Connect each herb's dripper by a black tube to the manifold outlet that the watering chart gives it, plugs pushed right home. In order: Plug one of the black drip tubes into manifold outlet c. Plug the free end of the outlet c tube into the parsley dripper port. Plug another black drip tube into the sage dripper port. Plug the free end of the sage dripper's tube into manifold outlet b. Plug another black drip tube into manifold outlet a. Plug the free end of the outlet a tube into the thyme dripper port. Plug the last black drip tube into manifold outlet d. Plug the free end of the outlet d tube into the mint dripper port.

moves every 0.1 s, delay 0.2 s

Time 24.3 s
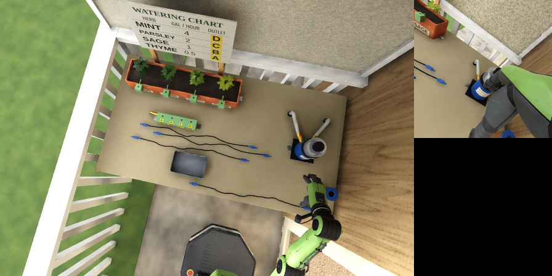C581 R594752237500600500524500597096t515488623i521606624m504606625r487607622e577753162

hold
Rm500498500
Ri498500500m500481499r500489501
Ri496500500m500456485r500458494
Ri495500500m502444462r502436467
Rm502458456r503448447
Ri498500500m502481468r502476456
Rr501496478
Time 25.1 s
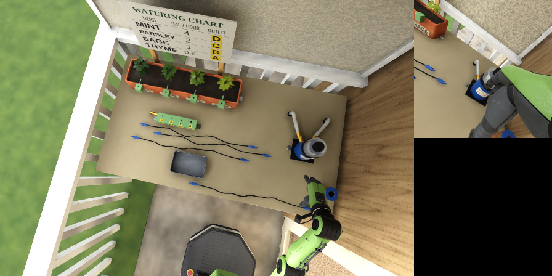C581 R594752237500600500524500597074t515488623i516605624m505548592r489543592e577753162

Rm500498493r500499493
Rm500500495r500500495
R500499500
R500497500e500497500
R500493500e500494501
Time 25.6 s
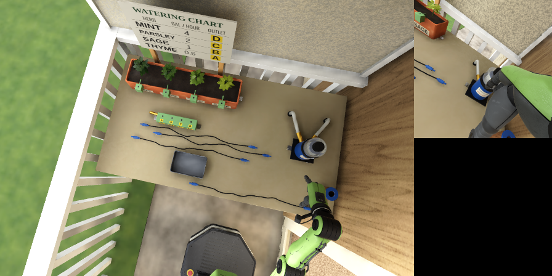C581 R594752237500600500524500597072t515488623i516605624m506544575r490540567e577752161

R500489500e500490501
R500486500e500486500
R500483500e500483500
R500480500e500480500
R500477500e499476498
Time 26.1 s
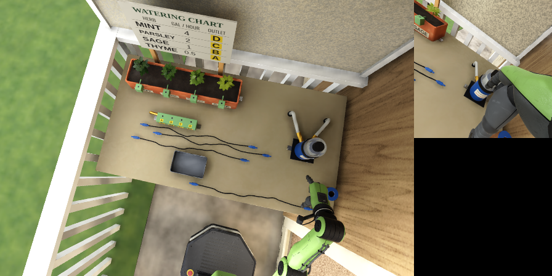C581 R594746237500600500524500597072t515488623i516605624m506544574r490540566e577746162

R500474500e499473497
R500472500e499473496
R500472501e499474497
R500474501e500476499
R500475502e500477500
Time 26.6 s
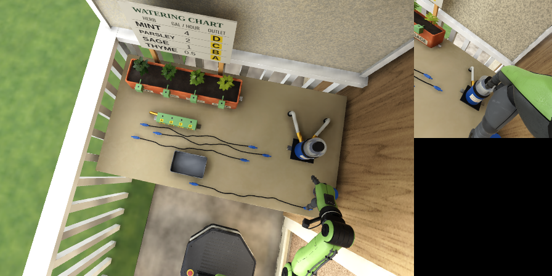C581 R594732237500600501524499597072t515488623i516605624m506544574r490540566e577733160

R500476502e500478500
R500477501e500478500
R500476501e500477500
R500475501e500477499
R500475501e500477499
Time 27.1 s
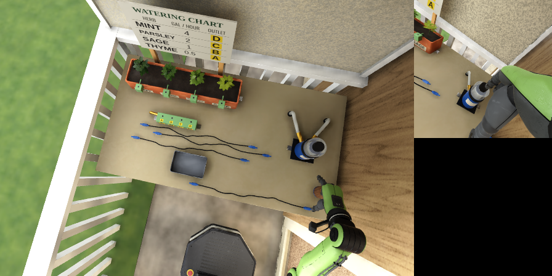C581 R594720237500600501524499597072t515488623i516605624m506544574r490540566e576720160

R500475501e500477499
R500475501e500477499
R500476501e500477500
R500476501e500477500
R500476501e500477500
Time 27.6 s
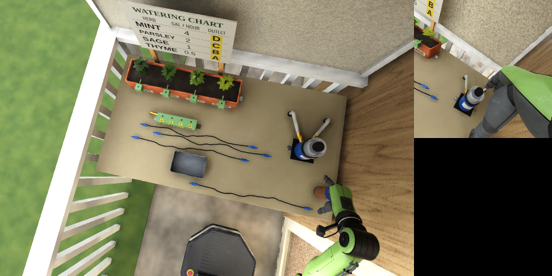C581 R594707237500600501524499597072t515488623i516605624m506544574r490540566e576708160

R500475501e500477499
R500475501e500477499
R500476501e500477500
R501476501e500478500
R501476501e500477500
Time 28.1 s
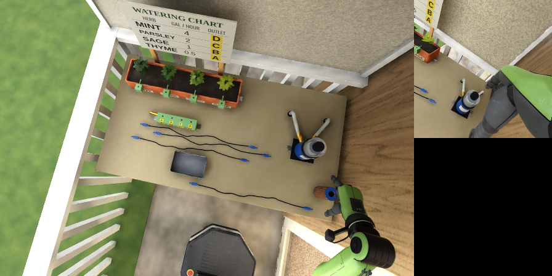C581 R594695237500600501524499597072t515488623i516605624m506544574r490540566e576695160

R500476501e500477500
R500476501e500477500
R500475501e500477499
R500475501e500477499
R500475501e500477499
